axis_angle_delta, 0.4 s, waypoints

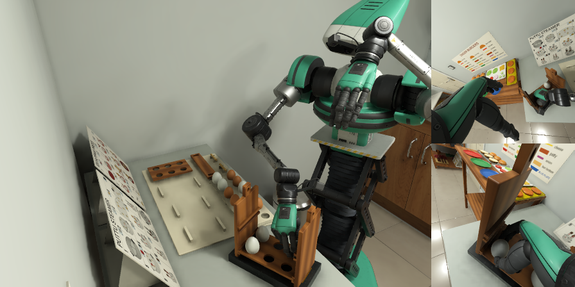R 540 66 87, -10 25 -96, 97 26 -3, 35, tips 15 21 124, 24 71 125, 7 72 125, -10 42 56, -22 42 51. L 456 125 512, 0 0 -100, -100 0 0, 96, tips 15 12 123, 21 -106 124, 4 -106 125, -13 -107 122, -28 -104 102. Base. Camera 1245 402 829, -66 -61 -44, -66 75 -4

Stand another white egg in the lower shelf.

right position: 0.0 -0.1 -0.4; rotation: 0.03 -0.02 -1.00 2.8; gripper: 2.1; thumb: 0.1 1.7 -0.4; index: -0.1 -0.9 -0.2; middle: -0.1 -0.8 -0.3; ring: 0.0 0.0 0.0; little: 0.1 -0.1 0.0
left position: 0.0 0.0 0.0
base: 0.0 0.0 0.0
